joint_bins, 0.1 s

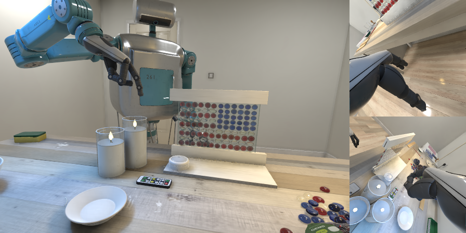R joints 57 68 -37 108 88 -72 -15, 490 -318 990, 0 -2 -100, 70 71 -2, 0, tips 33 78 94, 29 110 121, 6 40 64. L joints -9 14 -33 119 -21 -68 39, 340 120 702, 0 0 -100, -100 0 0, 96, tips 15 12 123, 21 -106 124, 4 -106 125. Torso joints 281. Camera 960 -453 1007, -81 56 -17, 57 82 2

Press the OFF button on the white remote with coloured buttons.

131 128 130 129 129 125 129 0 128 128 128 128 128 128 128 128 128 127 127 129 129 127 129 127 255 128 128 128 128 128 128 128 128 128 123
